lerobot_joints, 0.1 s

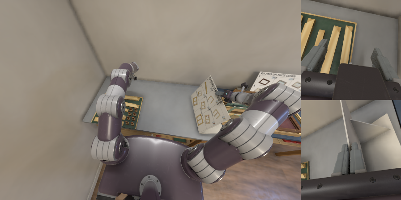R joints 42 34 26 80 -105 -44 -93, 546 -425 302, 69 28 -67, 0 -92 -38, 7. L joints 4 56 23 45 128 -66 -67, 594 384 265, -2 71 -70, 100 2 -1, 94. Torso joints 895. Base. Camera 14 10 899, 55 9 -83, 15 -99 0
{"right_j1.pos": 42.1, "right_j2.pos": 34.4, "right_j3.pos": 25.7, "right_j4.pos": 80.1, "right_j5.pos": -104.7, "right_j6.pos": -43.9, "right_j7.pos": -93.0, "right_grip.pos": 8, "left_j1.pos": 3.9, "left_j2.pos": 55.7, "left_j3.pos": 23.0, "left_j4.pos": 45.3, "left_j5.pos": 128.3, "left_j6.pos": -65.6, "left_j7.pos": -66.5, "left_grip.pos": 100, "t1.pos": 894.9, "forward.pos": 0.0, "left.pos": 0.0, "turn_left.pos": 0.0}

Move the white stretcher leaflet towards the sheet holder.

{"right_j1.pos": 43.9, "right_j2.pos": 38.2, "right_j3.pos": 24.6, "right_j4.pos": 76.9, "right_j5.pos": -105.9, "right_j6.pos": -45.6, "right_j7.pos": -91.8, "right_grip.pos": 0, "left_j1.pos": 3.9, "left_j2.pos": 55.7, "left_j3.pos": 23.0, "left_j4.pos": 45.3, "left_j5.pos": 128.3, "left_j6.pos": -65.6, "left_j7.pos": -66.5, "left_grip.pos": 100, "t1.pos": 895.0, "forward.pos": -0.1, "left.pos": 0.1, "turn_left.pos": 0.0}
